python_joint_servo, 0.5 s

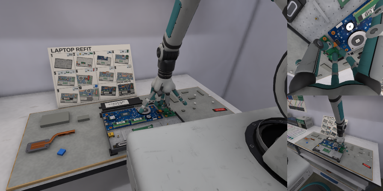R joints 4 46 106 0 28 -8, 568 -32 70, 0 0 -100, 100 7 0, 24, tips 0 -20 146, 112 -37 129, 12 16 147, -12 16 146, -110 -36 131. Torso joints 778. Base. Camera -2 248 501, 81 -27 -52, -29 -96 5
arm.servo_j([0.067, 0.808, 1.845, 0.008, 0.484, -0.141])
arm.gripper.move(0.024)
arm.move_thumb(0.000, -0.020, 0.146)
arm.move_index(0.112, -0.037, 0.129)
arm.move_middle(0.012, 0.016, 0.147)
arm.move_ring(-0.012, 0.016, 0.146)
arm.move_little(-0.110, -0.036, 0.131)
torso.move(0.778)
base.move(0.000, 0.000, 0.000)

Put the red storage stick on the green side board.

arm.servo_j([0.075, 0.797, 1.848, 0.008, 0.492, -0.148])
arm.move_thumb(0.000, -0.021, 0.146)
arm.move_index(0.112, -0.037, 0.130)
arm.move_middle(0.012, 0.017, 0.147)
arm.move_ring(-0.012, 0.017, 0.146)
arm.move_little(-0.113, -0.037, 0.129)
